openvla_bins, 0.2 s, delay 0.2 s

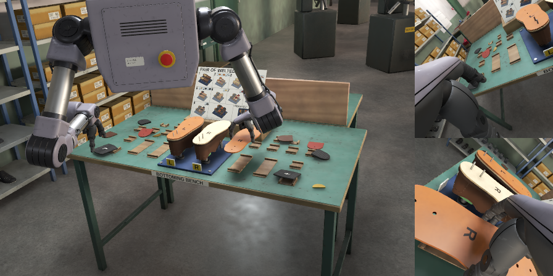R 157 0 1759, 7 90 42, -86 -16 48, 87, tips 15 -3 124, 25 97 126, 5 100 125, -12 43 55, -28 40 51. L -445 14 1592, 6 84 54, -12 55 -83, 96, tips 15 10 124, 25 -100 126, 5 -104 126, -11 -40 66, -27 -37 59. Base. Camera 837, -7 -91 -40

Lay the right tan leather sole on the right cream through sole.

103 107 138 130 128 128 192 128 128 128 128 128 128 128 128 128 128 128 128 128 128 128 128 128 128 128 128 128 255 128 128 128 128 128 128 128 128 128 128 128 128 128 128 128 128 128 128
